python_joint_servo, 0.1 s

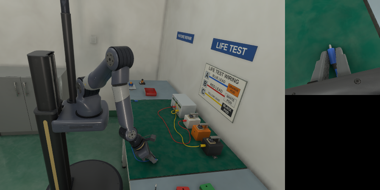R joints 56 58 103 100 31 -150, 408 -312 16, 63 -1 -78, -1 -100 1, 16. Torso joints 544. Base. Camera 184 -938 665, 19 89 -40, 98 -17 8
arm.servo_j([0.979, 1.010, 1.803, 1.745, 0.549, -2.623])
arm.gripper.move(0.016)
torso.move(0.544)
base.move(0.000, 0.000, 0.000)

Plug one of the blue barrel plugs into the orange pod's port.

arm.servo_j([0.979, 1.011, 1.804, 1.748, 0.549, -2.627])
arm.gripper.move(0.000)
